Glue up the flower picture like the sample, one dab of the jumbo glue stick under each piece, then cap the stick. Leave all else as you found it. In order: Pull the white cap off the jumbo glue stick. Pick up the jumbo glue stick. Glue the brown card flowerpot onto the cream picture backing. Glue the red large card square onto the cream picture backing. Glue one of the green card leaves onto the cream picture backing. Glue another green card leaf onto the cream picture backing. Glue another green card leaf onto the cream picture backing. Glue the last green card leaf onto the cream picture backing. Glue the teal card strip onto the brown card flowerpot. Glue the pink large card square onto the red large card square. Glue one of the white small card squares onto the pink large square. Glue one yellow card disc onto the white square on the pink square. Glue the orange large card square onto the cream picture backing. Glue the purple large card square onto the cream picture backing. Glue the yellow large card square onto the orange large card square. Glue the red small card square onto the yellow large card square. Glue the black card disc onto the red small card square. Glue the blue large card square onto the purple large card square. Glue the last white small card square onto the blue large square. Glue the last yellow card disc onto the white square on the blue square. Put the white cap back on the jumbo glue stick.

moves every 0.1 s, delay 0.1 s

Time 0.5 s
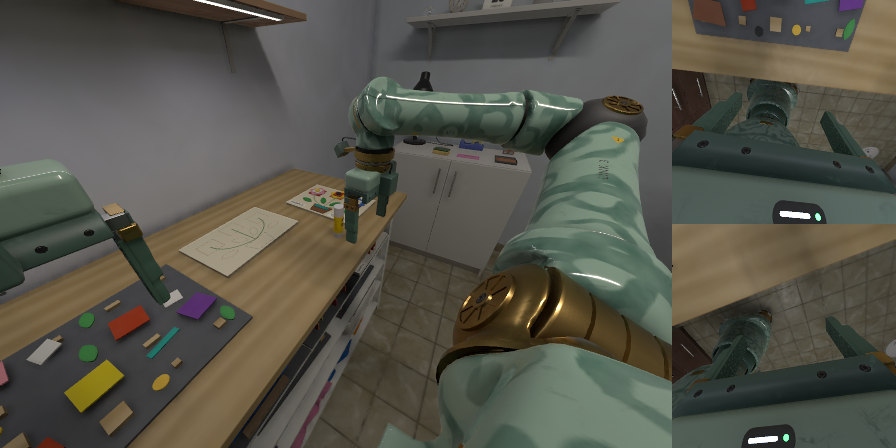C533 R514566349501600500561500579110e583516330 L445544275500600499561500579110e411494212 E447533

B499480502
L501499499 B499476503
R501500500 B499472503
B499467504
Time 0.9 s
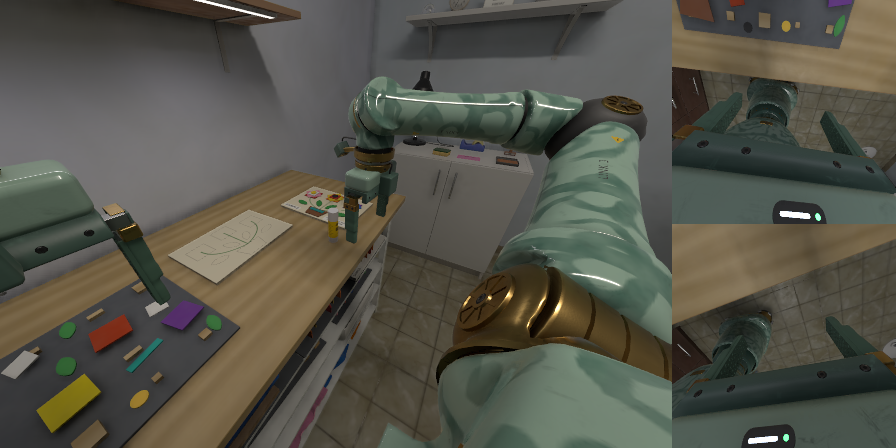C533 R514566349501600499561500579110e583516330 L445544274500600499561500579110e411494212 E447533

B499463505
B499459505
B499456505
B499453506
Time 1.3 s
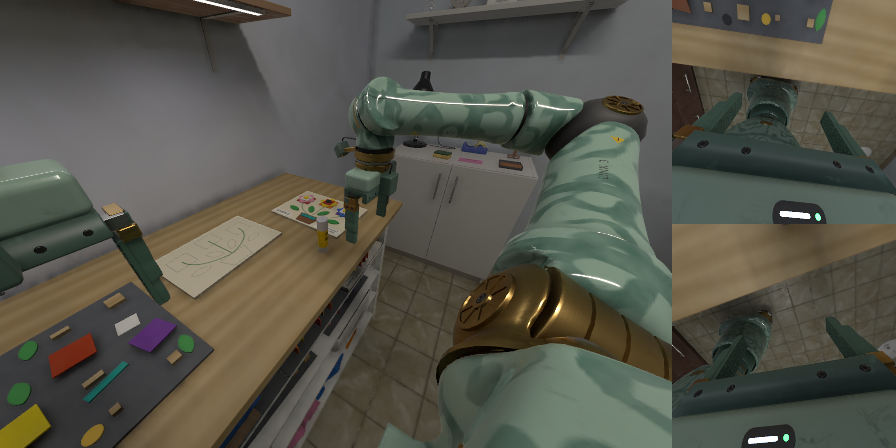C533 R514566349501600499561500579110e583516330 L445544274500600499561500579110e410494212 E447533

B498450506
B498447506
B498445507
B499445507
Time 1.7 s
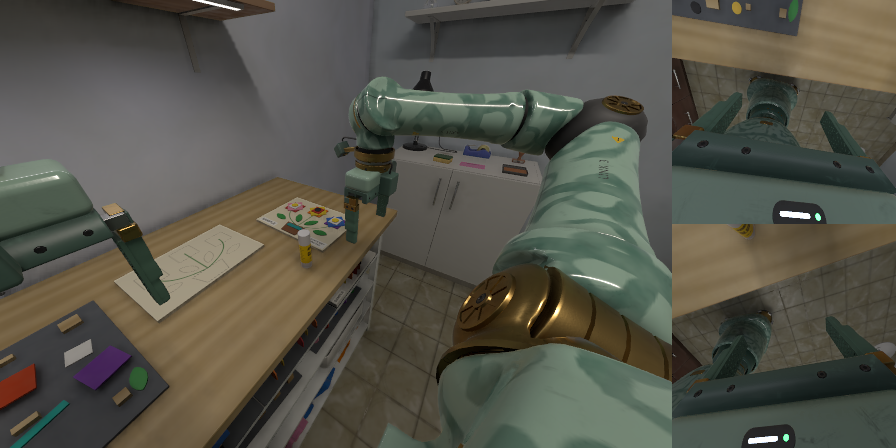C534 R514566349501600499561500579110e583516330 L445543274500600499561500579110e410494211 E447533

B499444507
B498444507
B498443507
B498444506
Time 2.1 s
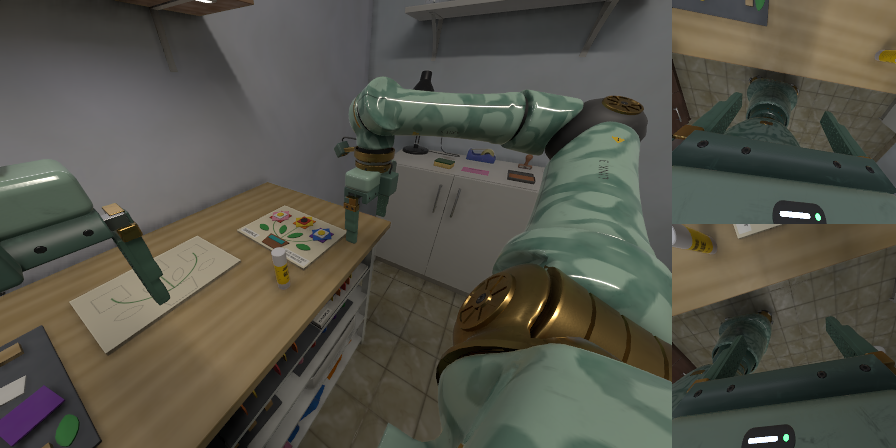C534 R514567349501600499561500579110e583516330 L445544274500600499561501579110e410494211 E447533

B498443506
L500500500 B498445507
B499447507
B499448506
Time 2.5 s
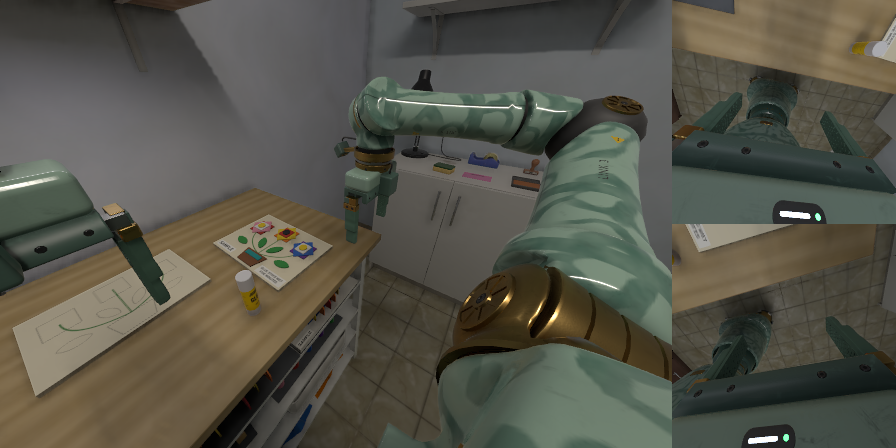C534 R514567349501600499561500579110e583516330 L445544274500600499561501579110e410494211 E447533

B499450506
B498454506
B498457505
B499460504
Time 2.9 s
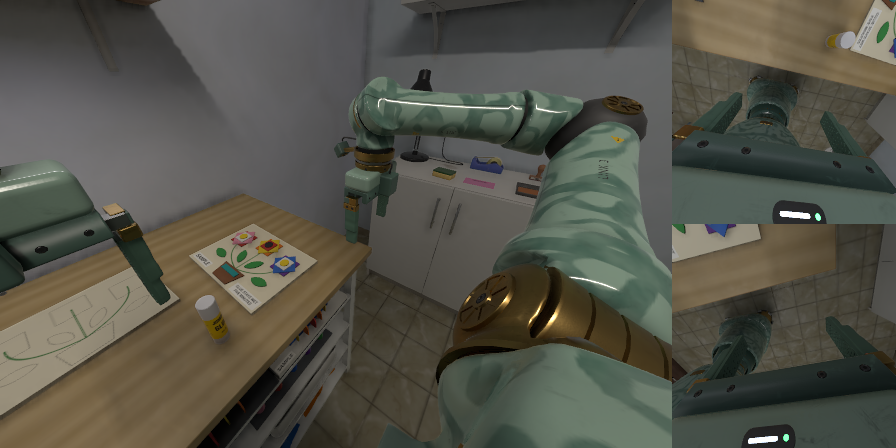C534 R514567349501600499561500579110e583516330 L445544274500600499561501579110e410494211 E447533

B499464504
B499468504
B499473504
B499477503
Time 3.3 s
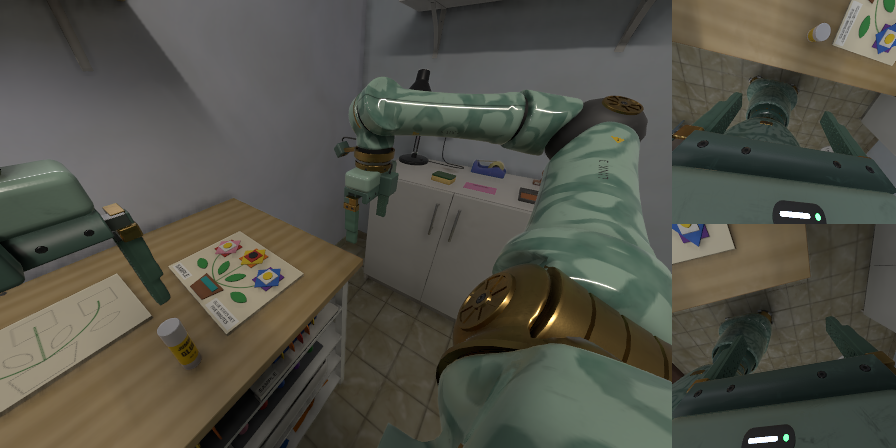C534 R514567349501600499561500579110e583516330 L445544274500600499561501579110e410494211 E447533

B499482502
B500487501
B500492501
B500496501
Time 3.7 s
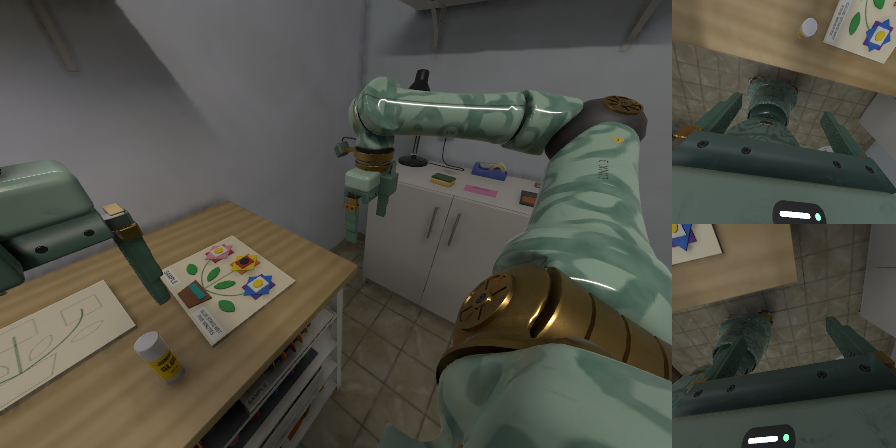C534 R514567349501600499561500579110e583516330 L445544274500600499561501579110e410494211 E447533

hold
hold
hold
E505501
E522504
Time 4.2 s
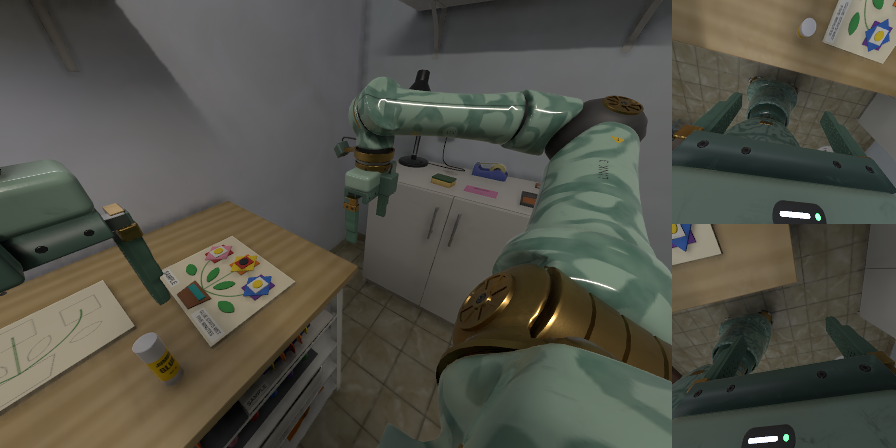C534 R514566349501600499562500579110e584516329 L445544275500600499562501579110e410494212 E447533

E550509
E581515
E611520
E635524
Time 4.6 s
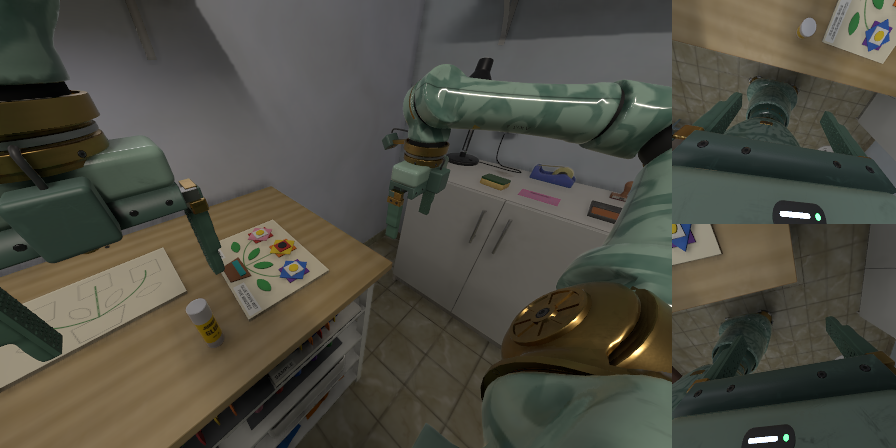C537 R548565339501600499582500558110e609515300 L460542288500600499582501558110e409493237 E464536

E651527
E658529
E656528
E645526
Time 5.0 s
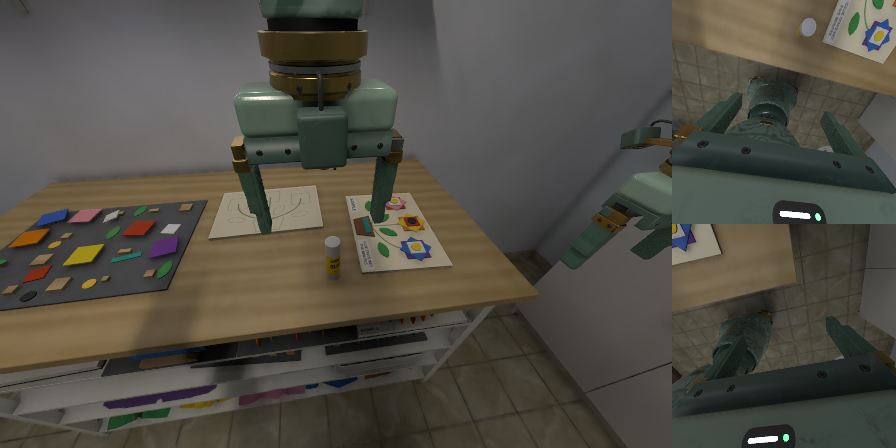C543 R605563285500600499600500495110e629512217 L504540298499600499600501496110e433491290 E501543

E625522
E598518
E565512
hold
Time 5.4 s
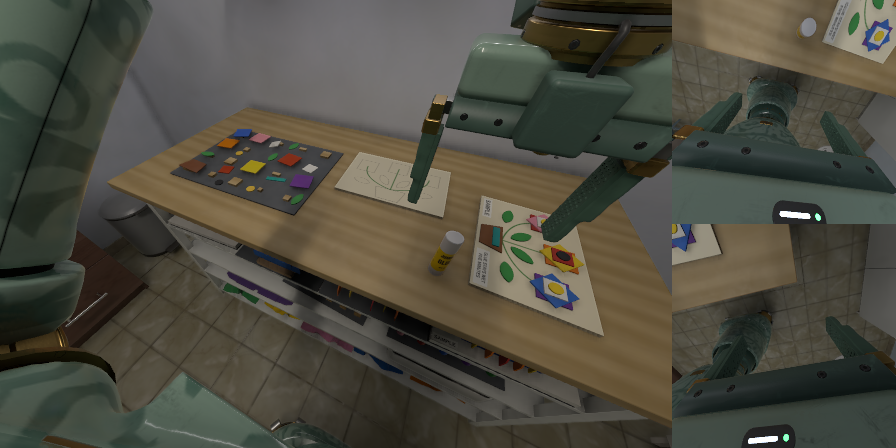C548 R617561230499600499587500450110e608510158 L534538288499600500587501450110e467489313 E529548

hold
hold
hold
hold
hold
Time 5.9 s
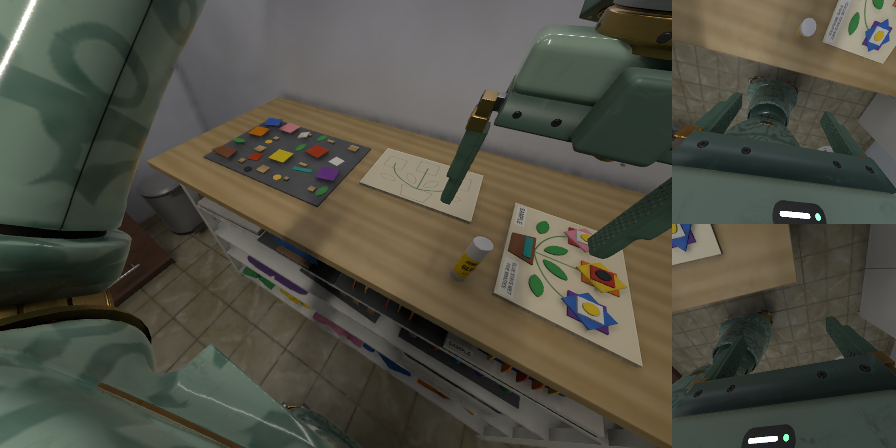C549 R617561224499600499584500446110e604510153 L537538286499600500584501446110e471489314 E532549

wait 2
R500501500501500501500
R500503501502500502500
R499506502503499504500e505516498
R498509504504498505500e507524498
R497512507505497506500e509529501
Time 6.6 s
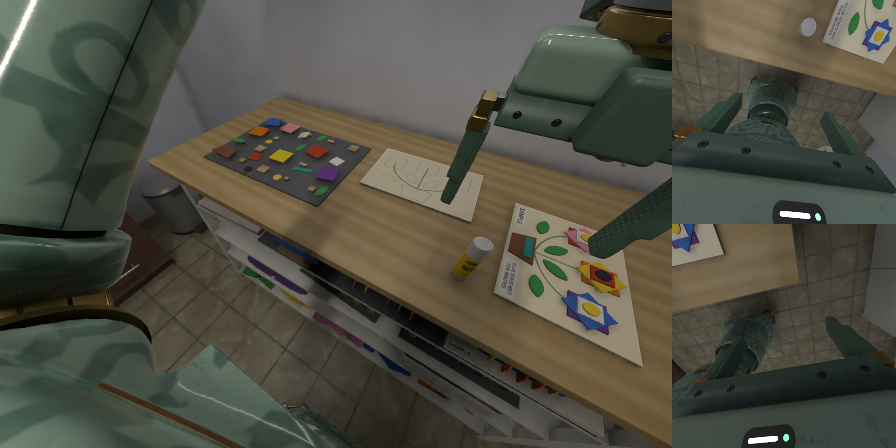C549 R617563225495600503585506447110e606517152 L537538286499600500584500446110e471489314 E532549

R496513511506496507500e510532504
R493514517506493508500e512534508
R489514523506490508500e515533517
R486512529506488507500e515534524
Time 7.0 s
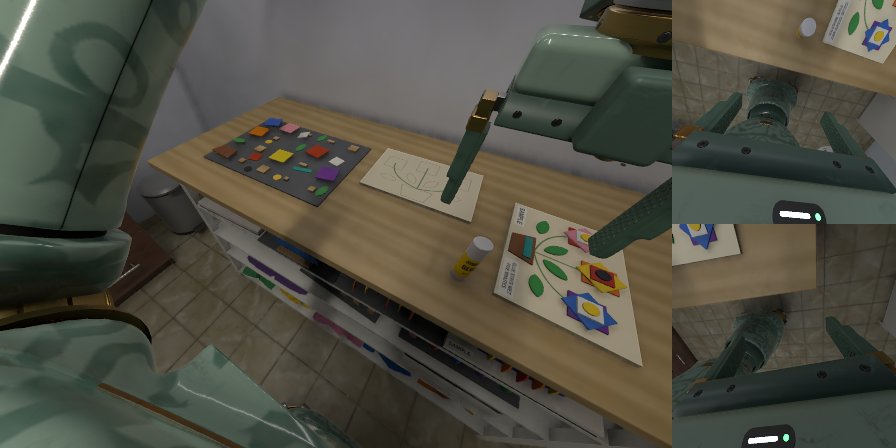C549 R615569231484598511587520455110e611531156 L537538286499600500584500446110e471489314 E532549

R483509534505486505500e517530533
R481506538504484503500e516523539
R479501541504481500500e515513546
R476497540503480498500e512506548
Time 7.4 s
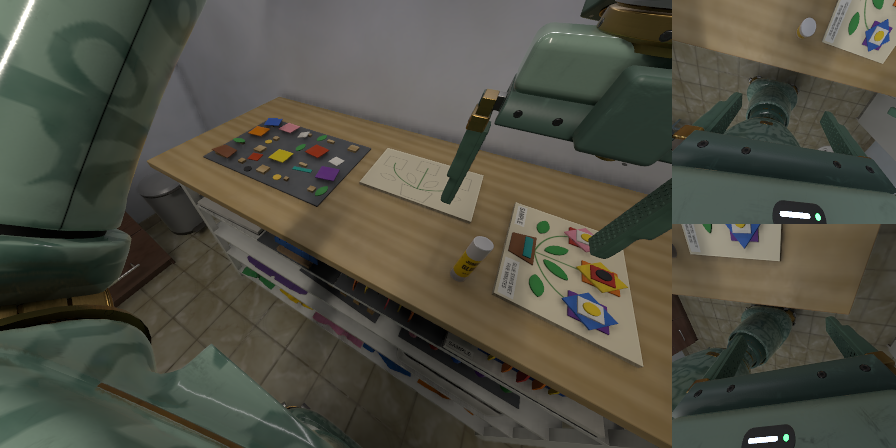C549 R607573246474596512593528477110e618541172 L537538286499600500584501446110e471489314 E532549

R477493538501481495500e510497548
R478490535500481493500e507489547
R480489531500482491500e503484544
R483487526499484490500e500481539
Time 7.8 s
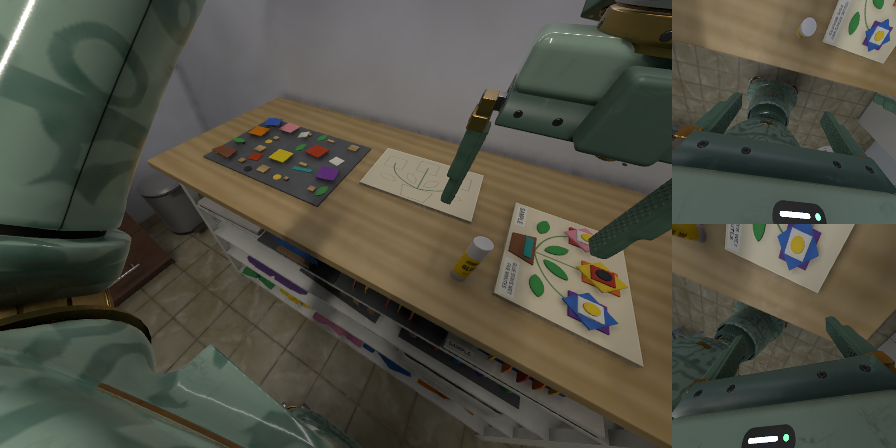C549 R598570262479598506598521506110e622537193 L537538286499600500584501446110e471488314 E532549

R486487521499487489500e498479534
R490489517499489489500e496478528
R493490513499491491500e496481520
R495491508499494493500e496486515
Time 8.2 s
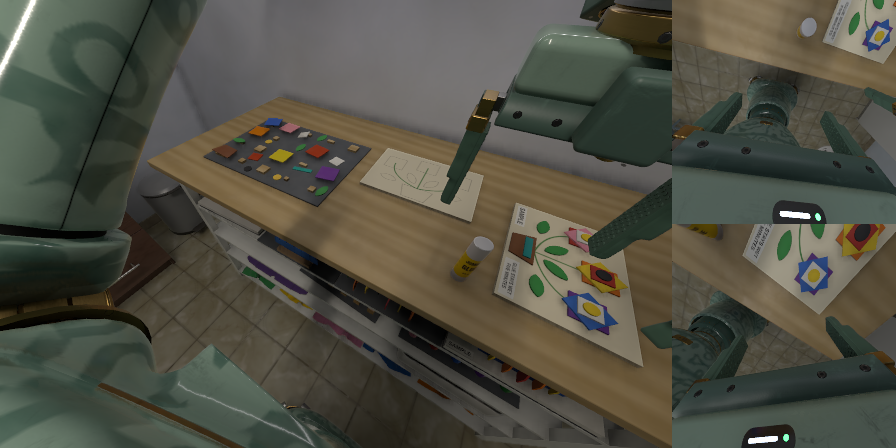C549 R593565271494600501597505525110e620528206 L537538286499600500584501446110e471489314 E532549

R497494505500496495500e497491510
R498497502
hold
R500499500500500500500
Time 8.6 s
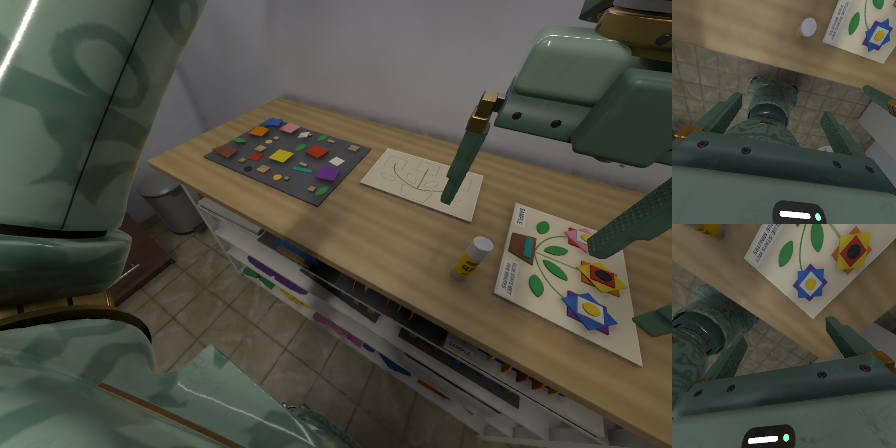C549 R592563273500600500595500530110e620526208 L537538286499600500584501446110e471489314 E532549

hold
hold
R504500496 L502499502500497500500
R509500492 L506499506500493500460
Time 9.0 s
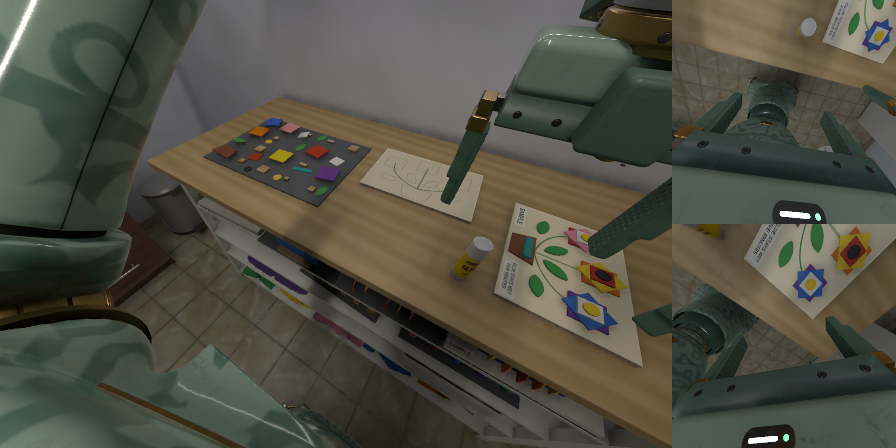C549 R592563274500600500595500530110e620526209 L537538286499600500584500446110e471489314 E532549

R517499488 L512500510500489500460
R523499486 L516502514500486500460
R520500487 L518509517500484500470
R513500491 L518517518501484499500
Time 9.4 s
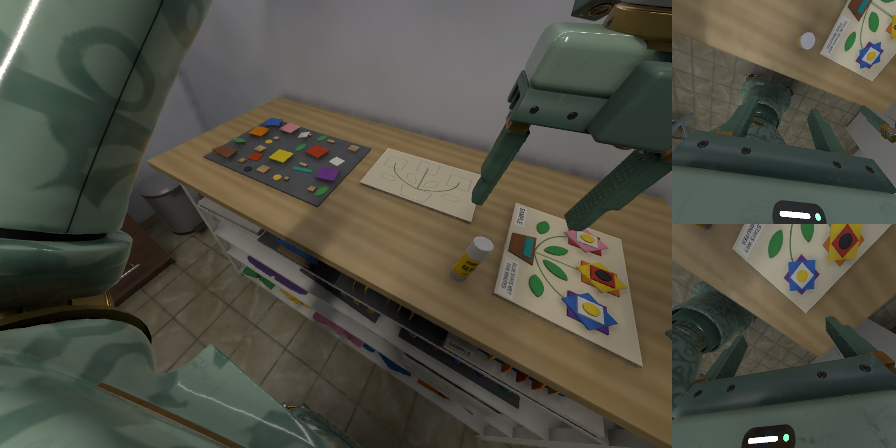C549 R600563268500600500595500530110e621527200 L543539291499600499593501463055e475489312 E532549

R505500496 L518527519501484499500
R501499498 L519534518500484499500
L519538518500484499500
L518539517501485499500
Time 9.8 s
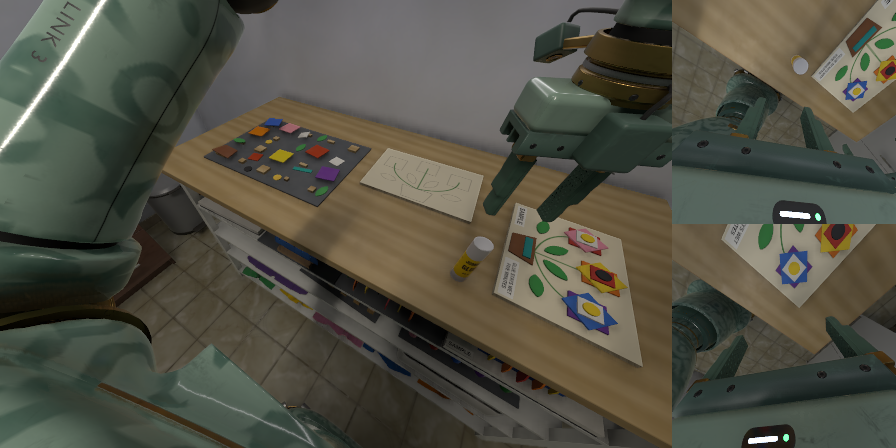C549 R603563267500600500595500530110e621527199 L551552299499600499599501486050e481496314 E532549

L515538515501486499500
L512534512500487499500
L508525507500491499500
L504517503501495500500
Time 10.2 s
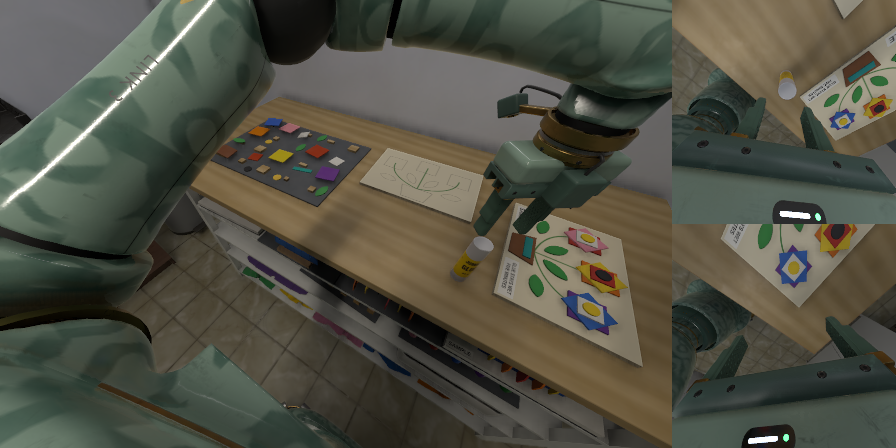C549 R602563267500600500595500530110e621527199 L557567305500600499600500507050e487504315 E532549

L501508501
hold
hold
L499499499
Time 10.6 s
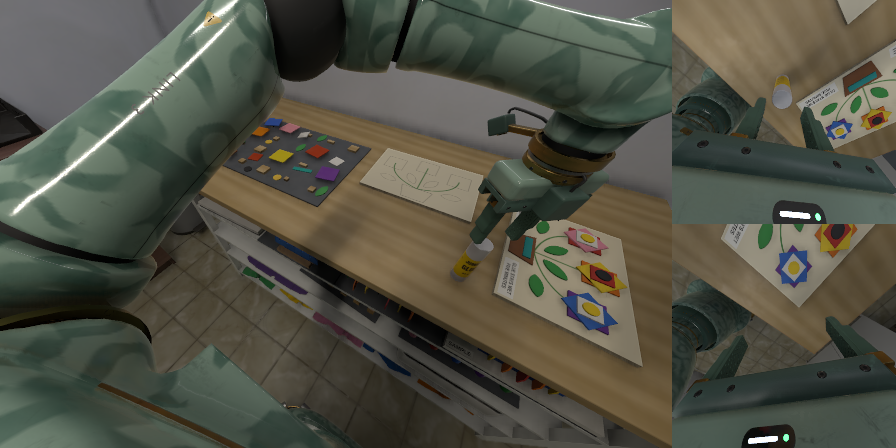C549 R602563267500600500595500530110e621527199 L558571305500600500600500509050e487505315 E532549

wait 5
L499499499
hold
hold
hold
L498504501
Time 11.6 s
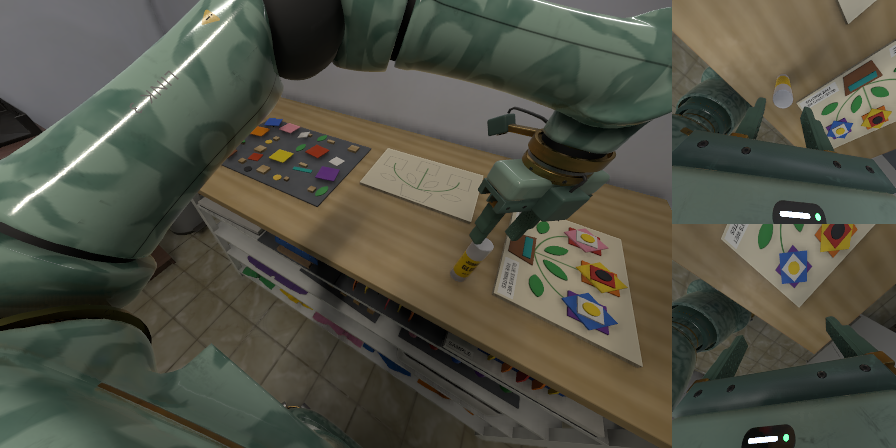C549 R602563267500600500595500530110e621527199 L558570305500600500600500509050e487505315 E532549

L497510502
L498516502
L498518501
L499517500
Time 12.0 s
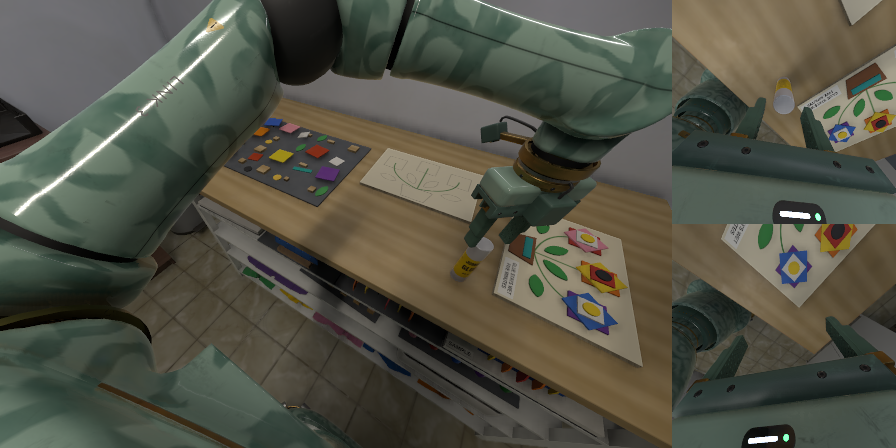C549 R602563267500600500595500530110e621527199 L557576306500600500600500509050e487508317 E532549

L499512500
L500507499
hold
hold
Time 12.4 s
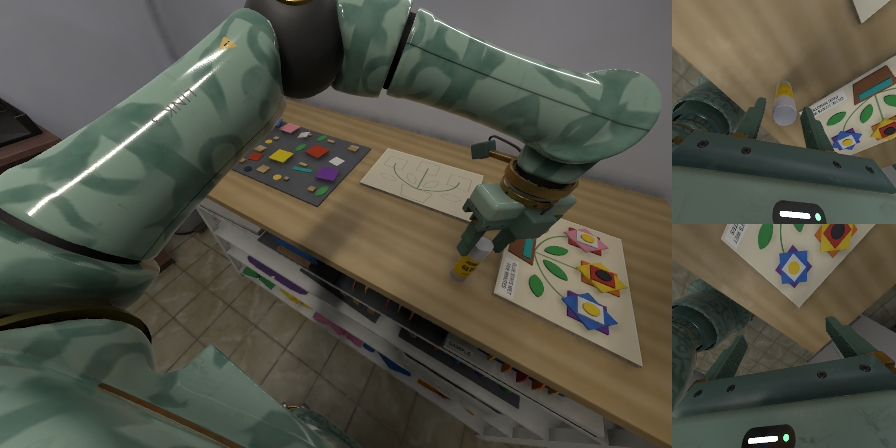C549 R602563267500600500595500530110e621527199 L557581306500600500600500509050e487510317 E532549

L499499500500500500460
L499499500500500500460
L500499500500500500460
hold
L499499499500500499462
hold
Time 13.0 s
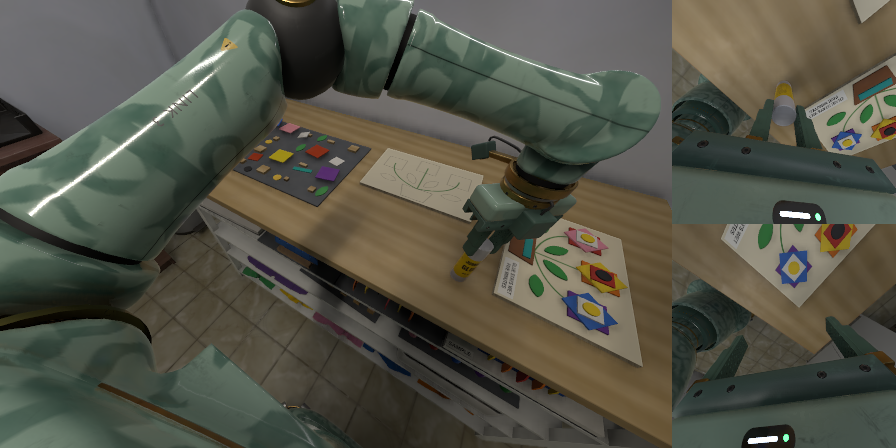C549 R602563267500600500595500530110e621527199 L557580306500600500600500509029e487510318 E532549

L500499500500500500500
hold
hold
hold
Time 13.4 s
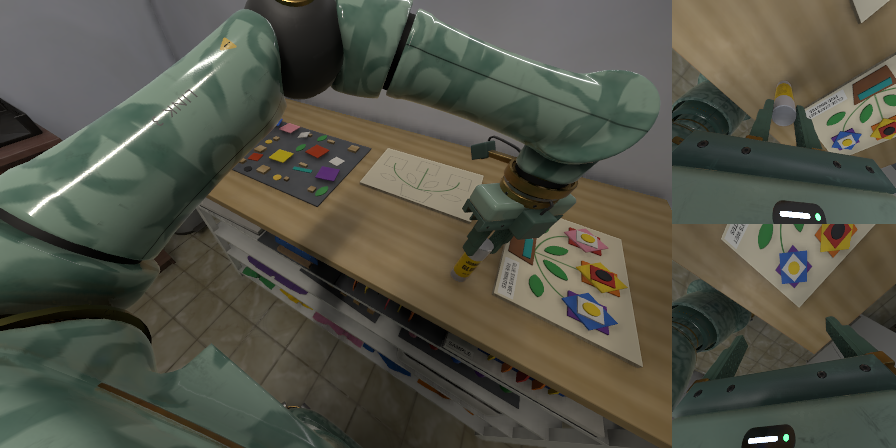C549 R602563267500600500595500530110e621527199 L557580306500600500600500509029e487510317 E532549

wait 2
R497499501501500502460 L499492499
R493499503503500505460 L498484499499500499500
R488500505505501508460 L496476499497500495500
R484500508507501512476 L495474499494499491500
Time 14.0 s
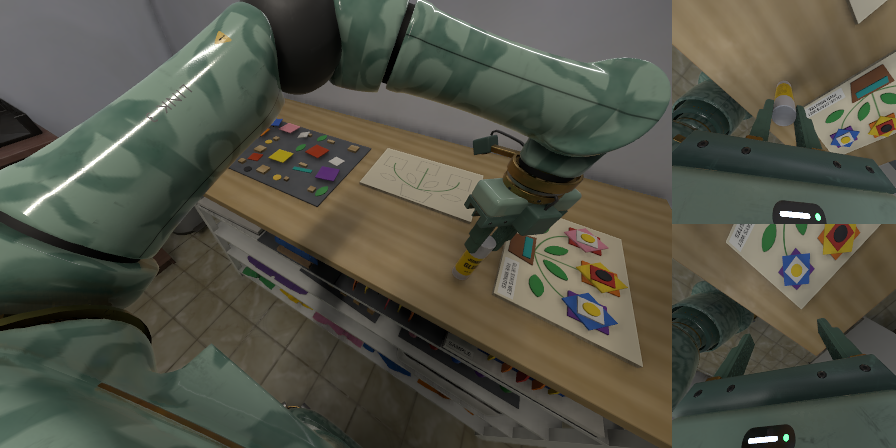C549 R601563268495600503595504530070e621529198 L557576306501600499600499509029e484507318 E532549

R480500510508501514500 L492481500491499488500
R479500510509501516500 L491491499489499485500
R479500510509500516500 L491496499488499485500
R479499510509500516500 L491496499489499485500
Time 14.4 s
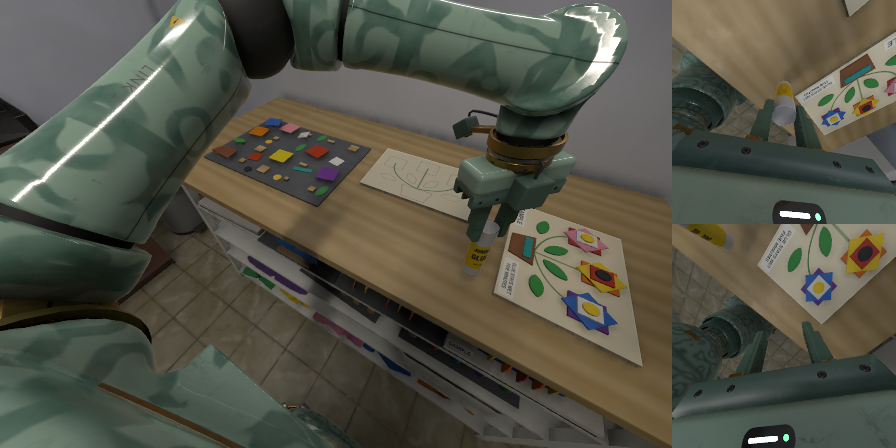C549 R592564272474595515593521530050e622534196 L554569306521597485597481512029e469510328 E532549

R479499511509501516500 L490496499489499485500
R479499511509501516500 L490496498489499484500
R479498510510501516500 L490496499488499484500
R479498510510501516500 L490495499488499485500
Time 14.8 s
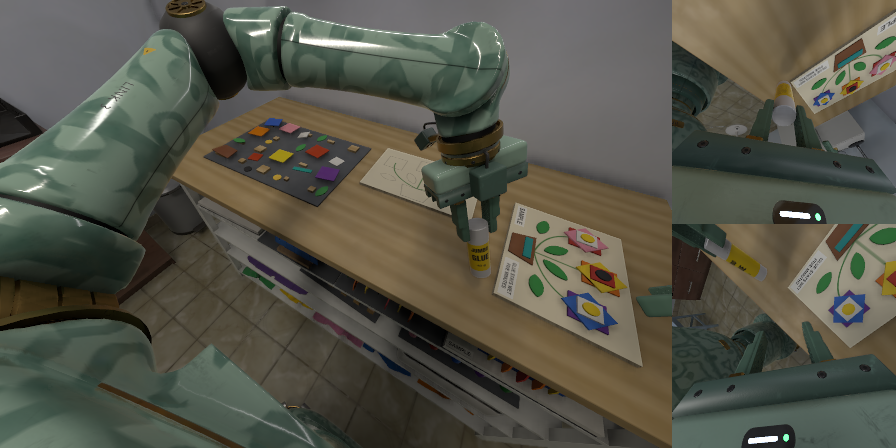C549 R583563277453584528587538533050e622540193 L550568305543586471590462519029e453520335 E532549

R480498510509500517500 L490495499489499484500
R481498510509500516500 L490495500489499484500
R480497510509501516500 L489495500489499484500
R480497509509501516500 L489494500489500485500
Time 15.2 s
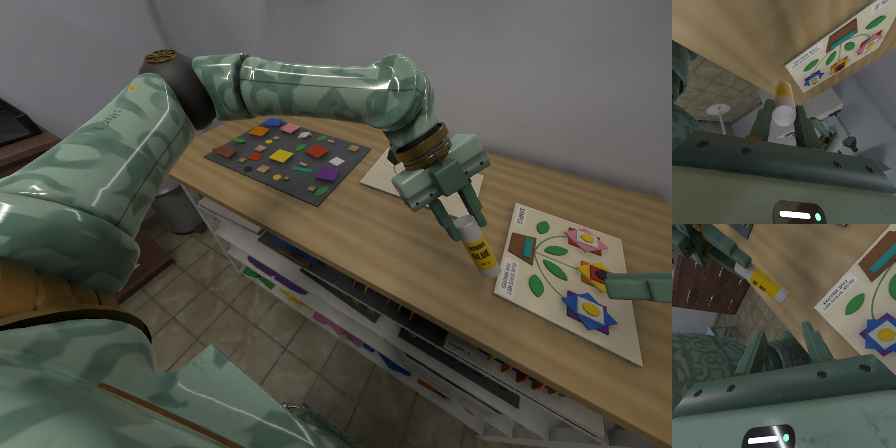C549 R575563282435565539576552538050e621546191 L545566305561567458579446529029e438532338 E532549

R480497509509501517500 L489494500489500485500
R481497510510501516500 L490494500489499484500
R481497510510501516500 L489494500489499484500
R481497509509501516500 L488494501488499484500
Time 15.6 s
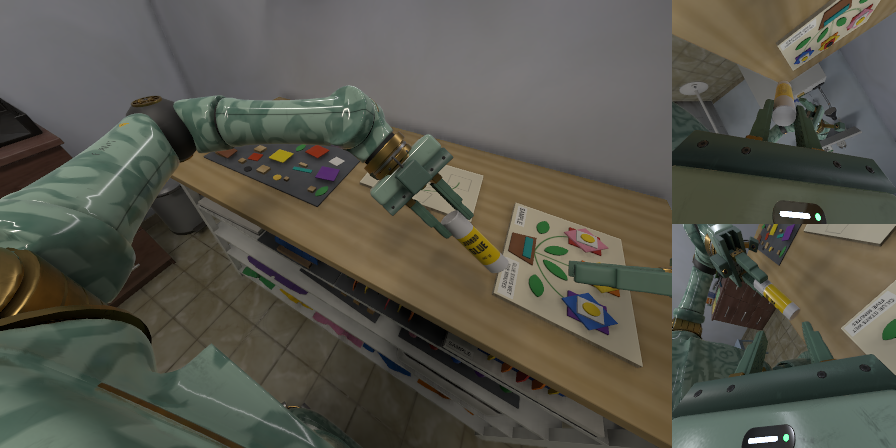C549 R566561286423542548563563546050e620554190 L541563305575543450564435540029e426546336 E532549

R482496508509500516500 L489494501489499485500
R483496509509500516500 L489494501489499485500
R484497508509501515500e489531505 L489493500489499485500
R485498507508501513500e486534505 L489494500490499486500e489536483
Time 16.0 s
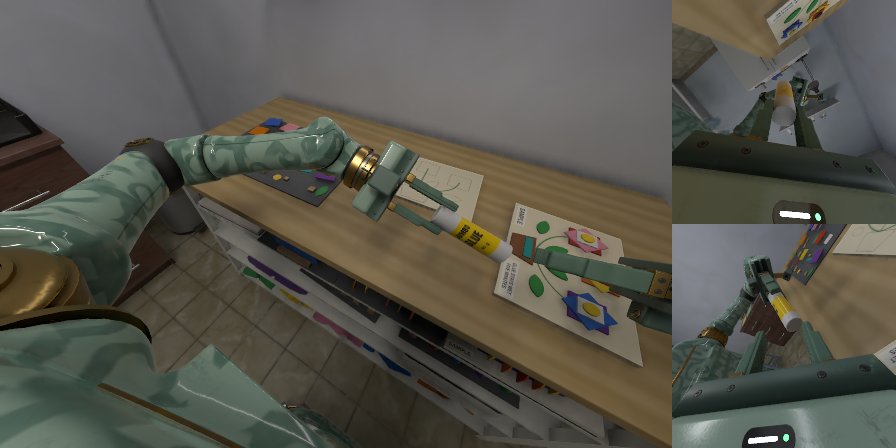C549 R559560291416515553547570554050e616566191 L536561306583517446548430552029e418560330 E532549

R489498505505501510500e487528505 L492496500493500490500e494531485
R493498503503501506500e491518503 L495497500496500493500e497520490
R497499501502500503500 L498498500e499510495
L499499500499500499500e500503498
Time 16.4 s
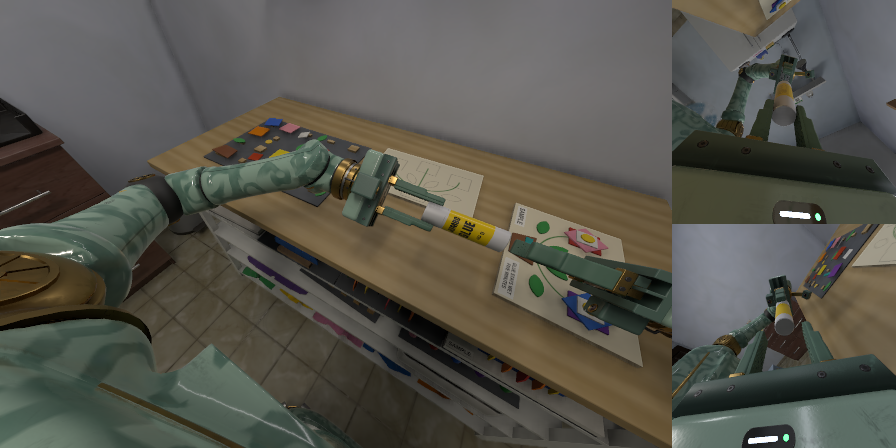C549 R555559293416501554539571559050e612574193 L533559306584500446538429559029e416569326 E532549

hold
L500500499
hold
hold
hold
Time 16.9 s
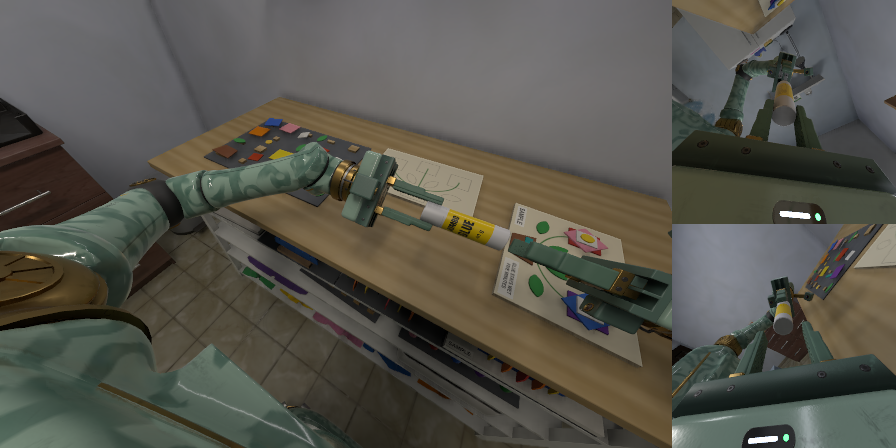C549 R555559293416500554538571559050e612574193 L533559307584500446538429560029e416569326 E532549

hold
R495499502
R490499506
R485498509
R482499511
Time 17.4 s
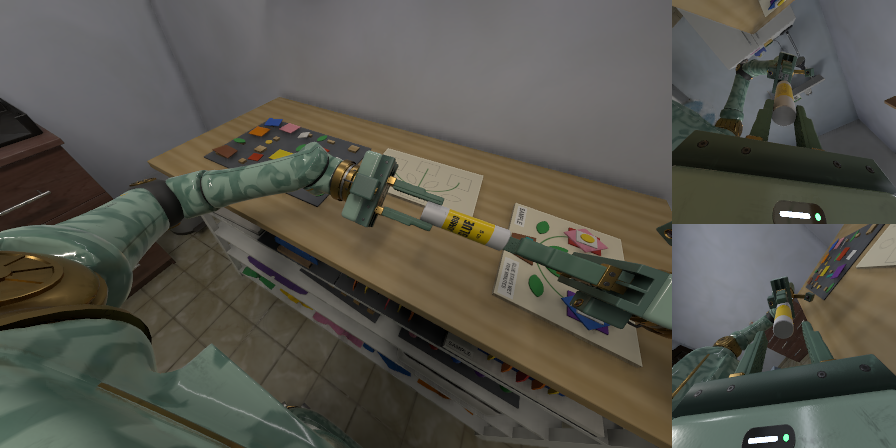C549 R552559295416500554538571559050e612575195 L533559307584500446538429560029e416569326 E532549

R480500512
R481499511
R484499509
R488499507
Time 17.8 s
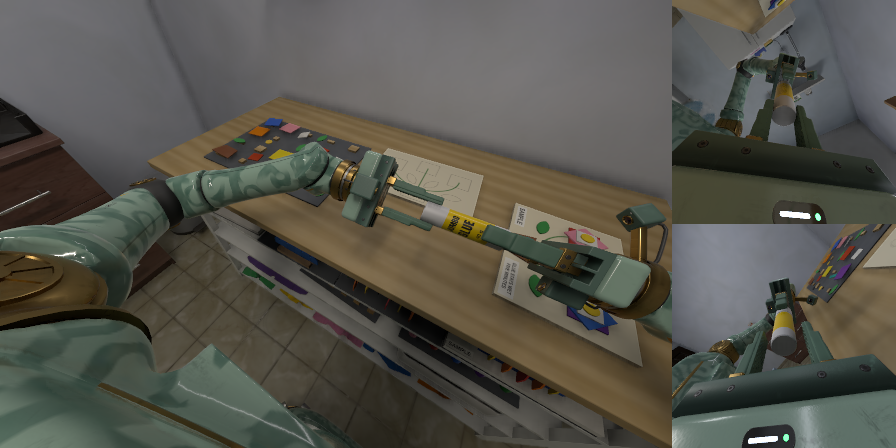C549 R543559300416500554538571559050e610577203 L533559307584500446538429560029e416569326 E532549

R494500503
R498500500
hold
R500499500500500500460
